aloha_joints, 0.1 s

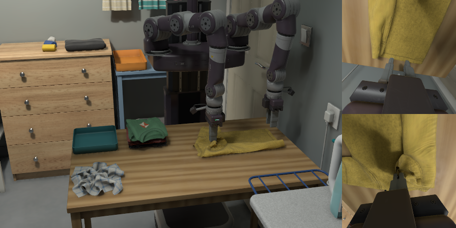R joints -34 75 -6 113 2 -2 -58, 339 0 35, -1 -1 -100, 100 -1 -1, 4. L joints 16 72 -16 135 1 -11 -107, 335 269 81, 0 0 -100, -100 0 0, 30. Torso joints 844. Base. Camera 1830 -474 792, -91 18 -38, 19 98 -1
[0.280, 1.255, -0.286, 2.362, 0.012, -0.186, -1.864, 0.32, -0.596, 1.314, -0.103, 1.976, 0.037, -0.041, -1.004, 0.04, 0.844, 0.000, 0.000, 0.000]

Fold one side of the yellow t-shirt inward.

[0.280, 1.255, -0.286, 2.362, 0.011, -0.186, -1.862, 0.32, -0.594, 1.316, -0.095, 1.983, -0.012, -0.057, -0.958, 0.00, 0.844, 0.000, 0.000, 0.000]
